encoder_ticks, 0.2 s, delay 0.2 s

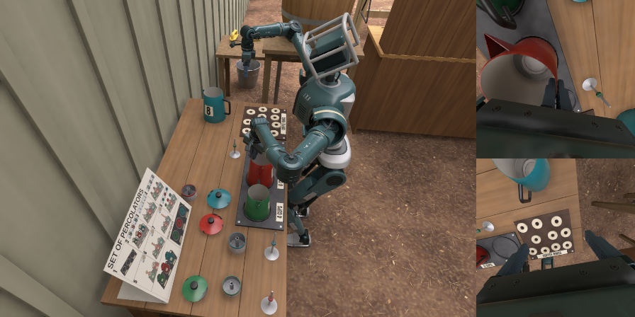R joints 135 57 -117 101 -65 97 -140, 426 -304 298, 0 0 -100, 0 -100 0, 110. L joints 107 63 -108 135 -90 78 -54, 340 214 134, 8 -5 -100, 82 -57 10, 4. Torso joints 370. Base. Camera 299 1164 1103, 8 -69 -72, -99 -12 0
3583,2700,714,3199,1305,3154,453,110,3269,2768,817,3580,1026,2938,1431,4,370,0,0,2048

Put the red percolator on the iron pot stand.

3512,2622,718,3107,1306,3099,494,58,3268,2768,817,3585,1017,2938,1436,25,370,0,0,2048
